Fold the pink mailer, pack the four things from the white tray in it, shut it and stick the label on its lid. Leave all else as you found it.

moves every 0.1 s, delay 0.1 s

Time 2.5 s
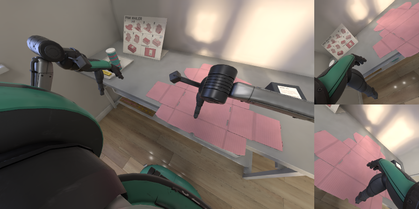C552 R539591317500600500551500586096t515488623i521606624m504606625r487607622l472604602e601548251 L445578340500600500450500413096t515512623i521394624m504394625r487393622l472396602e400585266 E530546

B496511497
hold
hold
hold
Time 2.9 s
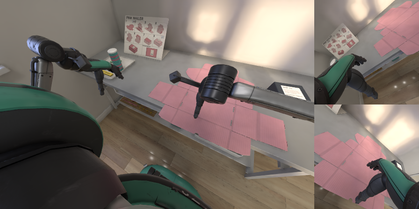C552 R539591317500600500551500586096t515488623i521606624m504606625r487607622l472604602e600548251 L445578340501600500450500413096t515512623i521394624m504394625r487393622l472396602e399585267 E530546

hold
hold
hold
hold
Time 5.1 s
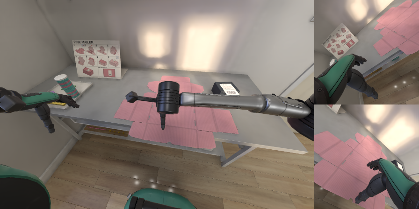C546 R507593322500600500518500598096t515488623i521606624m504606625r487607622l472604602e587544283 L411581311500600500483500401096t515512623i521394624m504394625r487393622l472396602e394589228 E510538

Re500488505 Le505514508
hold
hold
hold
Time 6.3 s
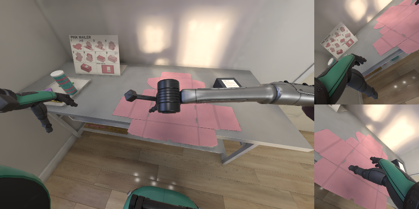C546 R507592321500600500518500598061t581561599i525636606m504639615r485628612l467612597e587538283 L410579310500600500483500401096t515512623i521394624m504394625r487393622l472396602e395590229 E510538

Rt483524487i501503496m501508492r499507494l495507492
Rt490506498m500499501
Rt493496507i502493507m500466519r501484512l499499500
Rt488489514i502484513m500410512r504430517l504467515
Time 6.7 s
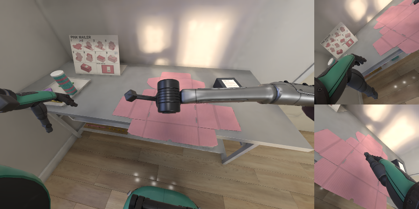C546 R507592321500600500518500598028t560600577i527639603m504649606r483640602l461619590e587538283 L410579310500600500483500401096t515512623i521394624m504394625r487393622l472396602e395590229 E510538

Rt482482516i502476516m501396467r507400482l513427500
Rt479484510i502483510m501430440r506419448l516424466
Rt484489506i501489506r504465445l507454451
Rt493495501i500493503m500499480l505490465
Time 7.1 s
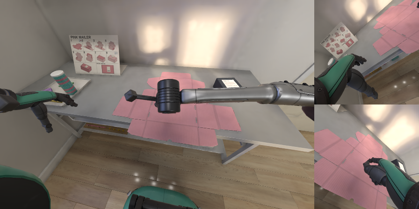C546 R507592321500600500518500598000t537583594i529616619m505540575r490537578l473538578e587538283 L410579310500600500483500401096t515512623i521394624m504394625r487393622l472396602e395590229 E510538

Rt497497500m500500494l503502487
Rt500498500r500501495l502502495
R500500499t500498500m500500499
R498502498498501502500
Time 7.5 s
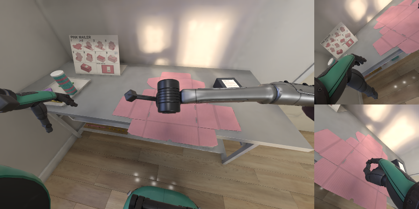C546 R507592321500600500518500598000t533579595i529610622m505540564r491537560l478538555e587538283 L410579310500600500483500401096t515512623i521394624m504394625r487393622l472396602e395590229 E510538

R495504495495501505500e501501499
R492506492492502508500e502502499
R489507488489503511500e504505498
R486509485486505514500e505509497
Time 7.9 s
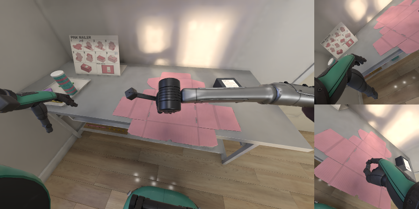C546 R504594318492599492520510598000t533578594i529610622m505540564r491537559l478538554e587538283 L410579310500600500483500401096t515512623i521394624m504394625r487393622l472396602e395590229 E510538

R482507482483506518500e506510496
R479505479480508521500e507513495
R476502478478510523500e507514495
R473495479475513525500e508514494
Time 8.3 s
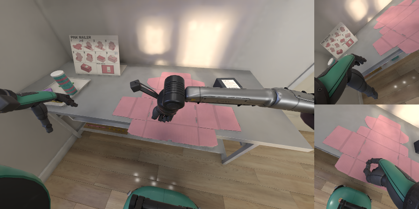C546 R495596310464588470522540589000t533578595i529610622m505540564r491537559l478538554e589543282 L410580310500600500483500401096t515512623i521394624m504394625r487393622l472396602e395590229 E510538

R471488479472515528500e508516493
R471480483469518530500e510518491 L500499500
R472472489467520532500e510519489
R475463497464523533500e511519488
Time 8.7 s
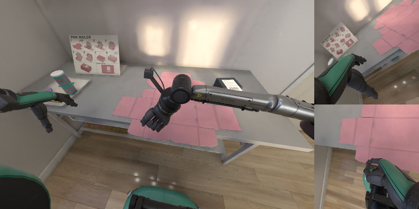C546 R481589301426549454516579560000t533578595i529610622m505540564r491537559l478538554e592549279 L410579310500600500483500401096t515512623i521394624m504394625r487393622l472396602e395590229 E510538

R481457508461526534500e511519487
R489453521458528535500e511521485
R499451535456530535500e511520484
R512454547454532534500e511520483
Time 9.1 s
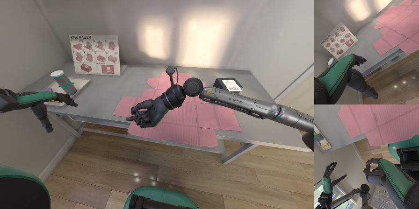C546 R474569307403485479483598507000t533578595i529610622m505540564r491537559l478538554e596557274 L410579310500600500483500401096t515512623i521394624m504394625r487393622l472396602e395590229 E510538

R525461558452533534500e511520481
R539472568450533535500e510520480
R552486572449533535500e510519479
R564503572448533534500e510518478
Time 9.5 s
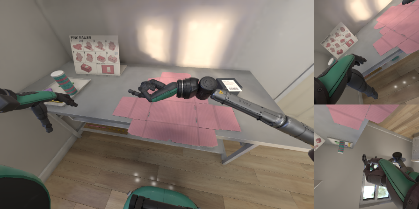C546 R486553335427450546433566467000t533578595i529610622m505540564r491537559l478538554e601564267 L410579310500600500483500401096t515512623i521394624m504394625r487393622l472396602e395590229 E510538

R574517568449533533500e510515478
R582526560451532532500e511511478
R586531549455530530500e513507479
R587533538459529529500e513503480
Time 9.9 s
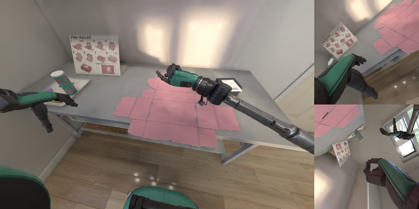C546 R520562363480482596402504480000t533578595i529610622m505540564r491537559l478538554e605569258 L410580310500600500483500401096t515512623i521394624m504394625r487393622l472396602e395590229 E510538

R585536527461528529500e513500480
R580538515463526528500e512498481
R573539505465524527500e512498482
R565538497467522527500e510498483
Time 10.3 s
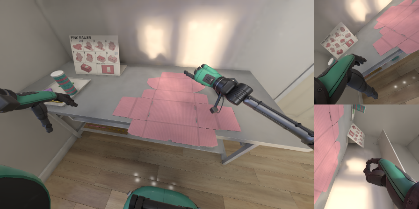C546 R556579373514535593410466526000t533578595i529610622m505540564r491537559l478538554e611569250 L410579310500600500483500401096t515512623i521394624m504394625r487393622l472396602e395590229 E510538

R557534491470520526500e509497484
R549530486472519524500e508496485
R540527482475517522500e508496487
R533522481478515520500e507496488
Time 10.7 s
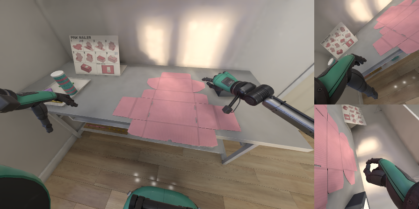C546 R578595367516575564438457566000t533578595i529610622m505540564r491537559l478538554e615568243 L410580310500600500483500401096t515512623i521394624m504394625r487393622l472396602e395590229 E510538

R527519481480513518500e506496490
R521514482482511516500e505495491
R516511484485509515500e504496493
R512507486488507512500e504496494
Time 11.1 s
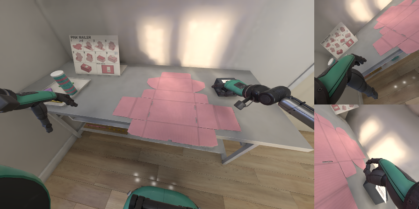C546 R589603357501593537465466587000t533578595i529610622m505540564r491537559l478538554e618565238 L410579310500600500483500401096t515512623i521394624m504394625r487393622l472396602e395590229 E510538

R509505488491505509500e503497495
R506503491493504507500
R504502494495503505500
hold
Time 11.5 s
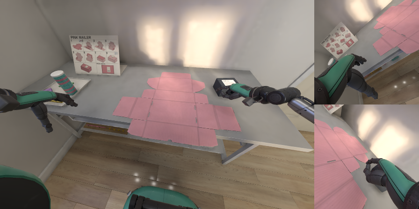C546 R591605353493596528473472592000t533578595i529610622m505540564r491537559l478538554e619564236 L410579310500600500483500401096t515512623i521394624m504394625r487393622l472396602e395590229 E510538

hold
hold
R500503500 L515510520499502500500
R500508500 L530520541497504501500
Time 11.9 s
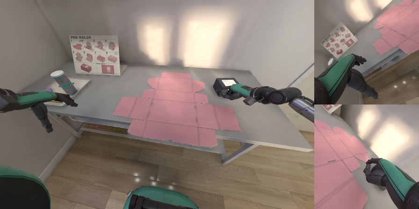C546 R591605353493596527474472593000t533578595i529610622m505540564r491537559l478538554e620564236 L411580311500600500483500401096t515512623i521394624m504394625r487393622l472396602e395590229 E510538

R500511501 L538525552497504502500
R500511501 L538525553497504501500
R500510500 L537524552498504501500e492482547
R500510499 L537524551498505501500e501487551
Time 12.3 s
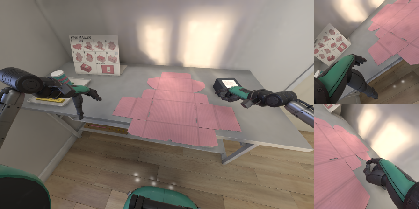C546 R591609353493596527474472593000t533578595i529610622m505540564r491537559l478538554e619565236 L426590331499600494476494403096t515512623i521394624m504394625r487393622l472396602e388583242 E510538

R500510499 L537524551498505500500e512495552
R500510500 L537525552498504500500e525503551
R500509501 L538524553499504500500e535508549
R500509500 L538524551499505501500e541508546
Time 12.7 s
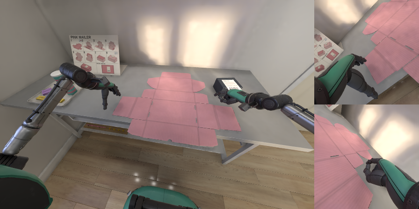C546 R591614353493596527474472593000t533578595i529610622m505540564r491537559l478538554e618567236 L441600352497599490470489405096t515512623i521394624m504394625r487393622l472396602e393580264 E510538

R500510499 L535522546498504501500
R500507500 L531518540499504500500
R500505500 L522513529500503500500
R500503500 L513509518
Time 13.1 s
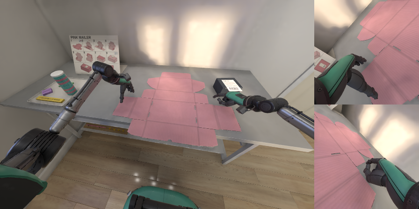C546 R591617353493596527474472593000t533578595i529610622m505540564r491537559l478538554e618568236 L455609370495599486464486408096t515512623i521394624m504394625r487393622l472396602e409581282 E510538

L506503508
hold
hold
L500500500500500500500
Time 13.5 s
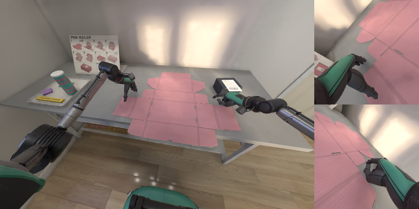C546 R591618353493596527474472592000t533578595i529610622m505540564r491537559l478538554e617568236 L457610373495599487464486408096t515512623i521394624m504394625r487393622l472396602e413581285 E510538

hold
hold
R502510498 L501510499
R503520497 L503521499500501500500
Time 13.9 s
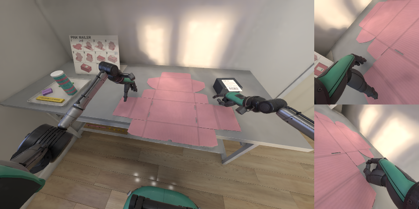C546 R592618353493596527474472592000t533578595i529610622m505540564r491537559l478538554e617568236 L457611373495599487464486408096t515512623i521394624m504394625r487393622l472396602e413581285 E510538

R502523498 L503524499
R501517500500501500500 L502518500
R500511499 L500510500
R500504499
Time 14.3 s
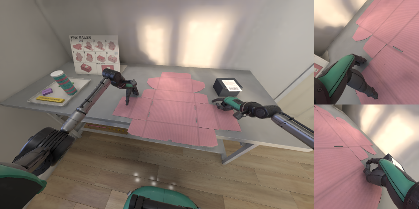C546 R592627352493596526475473593000t533578595i529610622m505540564r491537559l478538554e616571236 L458619374495599488463487408096t515512623i521394624m504395625r487393622l472396602e414584284 E510538

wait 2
Lm500498501
hold
R500501501
R500504501 Lm500497500
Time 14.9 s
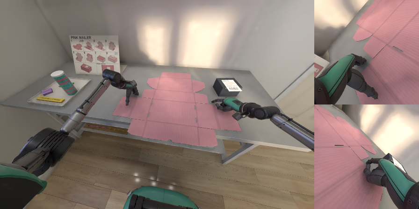C546 R592627352493596527475472593000t533578595i529610621m505540564r491537559l478538554e616571237 L458619374495599489463488408096t515512623i521394624m504395626r487393622l472396602e414584284 E510538

R500505501
R500504500
Ri499499500
hold
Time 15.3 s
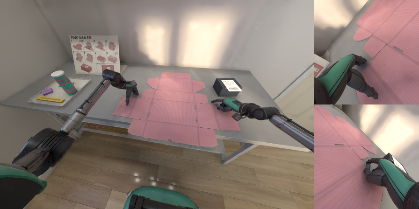C546 R593628352493596527475472593000t533578595i529611621m505540564r491537559l478538554e616572237 L458619374495599489463488408096t515512623i521394624m504394625r487393622l472396602e414584284 E510538

Lm500497500
R499503496499499500500i499498501 L499504494
R498502487499497500500i499497501 L497504484
R498502476498493499500 L495503472m500498500
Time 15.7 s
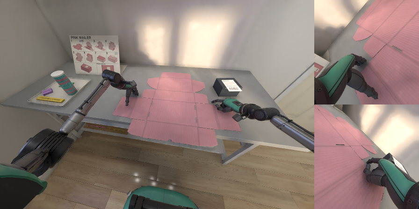C546 R592628351492596527474472592000t533578595i528613620m505540564r491537559l478538554e616572236 L458619372495599489463488408096t515512623i521394624m504390625r487393622l472396602e414584283 E510538

R499501467498489499500i501495502 L493503462498499501500m500504501
R499501462497485499500i501495502 L491502454m500506501
R500501459497483499500 L489502450m500507501
R500499469497484499500i501494503 L496493459498502500500m501507501
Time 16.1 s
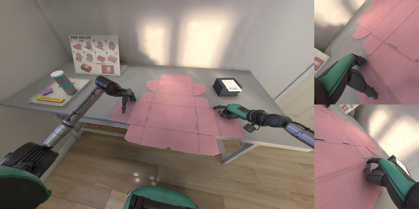C546 R592628338489597524459474587000t533578595i528613620m505540564r491537559l478538554e620566228 L455619356495599489464488407096t515512623i521394624m503389624r487393622l472396602e405586272 E510538

R502496489498488499500i501493503 L509478479498505500500m501506501
R503493506498491499500i501493503 L524472491499509499500m500502501
R504492512498493499500 L538480489500512499500m500499500
R504491512499493500500i500497501 L547492481501514498500
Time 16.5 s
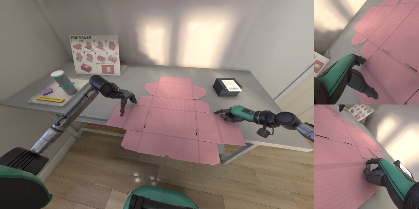C546 R593626334487597520445476580000t533578595i529607623m505540564r491537559l478538554e621564225 L460611347495599489456488411096t515512623i521394624m504395626r487393622l472396602e400585268 E510538

R504490511500494500500i500502499 L552499475503515498500
R504490511500494500500i500504498 L555503473503515498500
R504492512499494499500 L556504473503515498500
R504495513499494499500 L555504474502515497500
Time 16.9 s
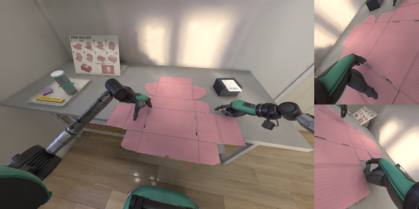C546 R594622339485597518438477575000t533578595i529608622m505540564r491537559l478538554e619567231 L482611337496600494438493422096t515512623i521394624m504394625r487393622l472396602e407589271 E510538

R503498514500494499500 L554505473502516497500
R503499514500494499500 L549506476502514498500
R503500514500494499500 L540508480502511498500
R502500514500494499500 L527511486502508498500
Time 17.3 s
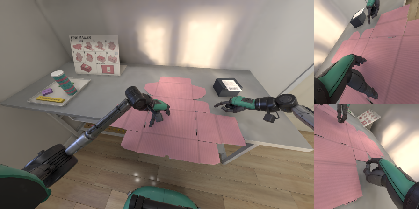C546 R596621344485598516432478570000t533578595i529610621m505540564r491537559l478538554e616569239 L504613327498600498423497436096t515512623i521394624m504394625r487393622l472396602e416593273 E510538

R502501515499494500500 L515514492
R502501515499494500500 L507516496500502499500
R502501515500494499500 L502518498
R502500511500496499500 L500514500
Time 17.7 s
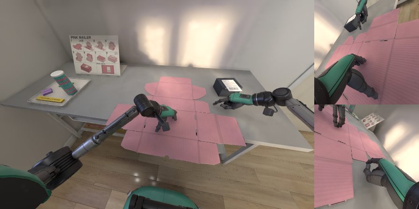C546 R597622350483598513426479563000t533578595i529610621m505540564r491537559l478538554e611570249 L510619324499600499419499441096t515512623i521394624m504394625r487393622l472396602e420596272 E510538

hold
hold
R501501501 Lm500499501
Lm500499502
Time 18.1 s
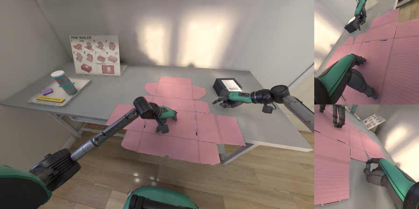C546 R597622352484598513424479562000t533578595i529610621m505540564r491537559l478538554e608570254 L510620324502600501419502441096t515512623i521394624m504394624r487393622l472396602e419596271 E510538

L499507499502500502500m500498502
R500500500 L498507498510500501500
R500500498500501500500 L498507496516500500500
R500500497 L497507496518500499500
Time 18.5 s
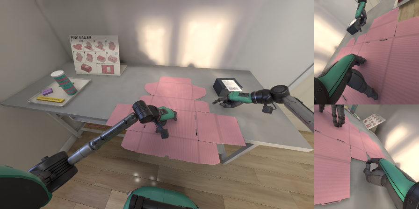C546 R597622352484598513424479562000t533578595i529610621m505540564r491537559l478538554e608570254 L510620324502599512419509442096t515513623i521394624m504394626r487393622l472396602e417597269 E510538

R498500498 L497507496519500497500
R497501499500501500500 L497508496519500497500t501498501m500499500
R493502501502501502500 L497508497517500497500
R487504503504501504500 L497509498514501498500
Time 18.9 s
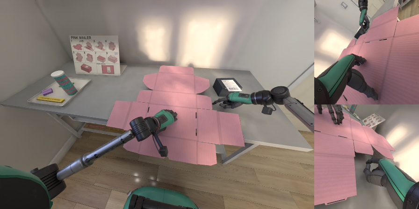C546 R596622351483598514425478563000t533578595i529610621m505540564r491537559l478538554e610571252 L510619323506591540421529447096t514513623i521394624m504392626r487393622l472396602e412599258 E510538

R478506507505500507500e496508498 L498509500510501498500t501498501
R470509511506500508500 L498508501505500499500t502498501
R464509514507499509500 L498508503502500500500m501501500
R460507516506499508500 Lm502502500
